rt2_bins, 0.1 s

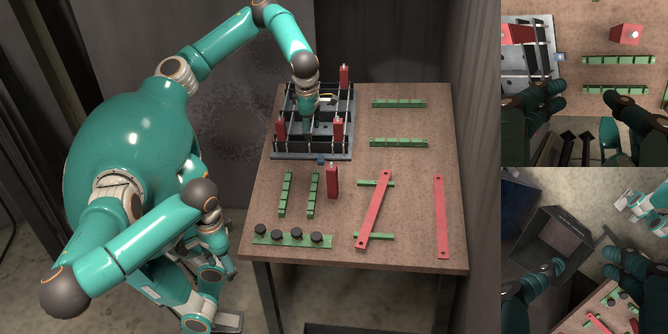R 310 -322 258, 0 0 -100, -68 73 0, 39, tips 0 -29 146, 12 27 147, -12 27 147. L 445 201 204, 0 6 -100, -7 -100 -6, 40, tips 0 29 146, 12 -27 146, -12 -28 147. Base. Camera 651 -1001 1267, -23 68 -69, 97 18 -14

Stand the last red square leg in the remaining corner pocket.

0 128 128 128 128 128 128 175 128 128 128 128 128 128 128 128 128 139 115 124 128 128 125 175 128 128 128 128 128 128 128 128 128 128 128 128
